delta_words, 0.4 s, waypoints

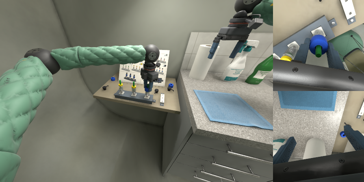R 438 126 486, 0 100 0, -100 0 -8, 110. L 72 325 488, 0 100 0, 52 0 -85, 38. Camera 428, 0 58 81, 100 0 0

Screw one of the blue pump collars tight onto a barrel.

R right 0 tipaway 0 L right 0 ccw 27 open 15
